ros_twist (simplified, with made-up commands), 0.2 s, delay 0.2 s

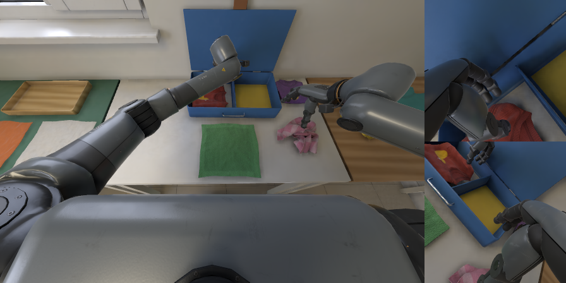R 437 -295 172, 0 0 -100, 96 27 0, 96, tips 17 -13 122, 29 106 123, 6 107 125, -18 107 121. L 702 -52 92, 0 3 -100, -100 4 1, 40, tips 17 -19 123, 26 -75 125, 6 -75 125, -15 -76 121. Base. Head 0 63. Camera 113 0 572, 45 0 -89, 0 -100 0

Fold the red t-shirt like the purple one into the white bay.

right_twist: {linear: {x: 0.000, y: 0.000, z: 0.000}, angular: {x: 0.00, y: 0.00, z: 0.00}}
right_gripper: {position: 0.096}
right_thumb: {thumb_x: 0.000, thumb_y: 0.000, thumb_z: 0.000}
right_index: {index_x: 0.000, index_y: 0.000, index_z: 0.000}
right_middle: {middle_x: 0.000, middle_y: 0.000, middle_z: 0.000}
right_ring: {ring_x: 0.000, ring_y: 0.000, ring_z: 0.000}
left_twist: {linear: {x: 0.001, y: -0.002, z: -0.083}, angular: {x: 0.00, y: 0.00, z: 0.00}}
left_gripper: {position: 0.040}
left_thumb: {thumb_x: 0.000, thumb_y: 0.000, thumb_z: 0.000}
left_index: {index_x: 0.000, index_y: 0.000, index_z: 0.000}
left_middle: {middle_x: 0.000, middle_y: 0.000, middle_z: 0.000}
left_ring: {ring_x: 0.000, ring_y: 0.000, ring_z: 0.000}
cmd_vel: {linear: {x: 0.000, y: 0.000}, angular: {z: 0.00}}
head: {pan: 0.00, tilt: 0.00}
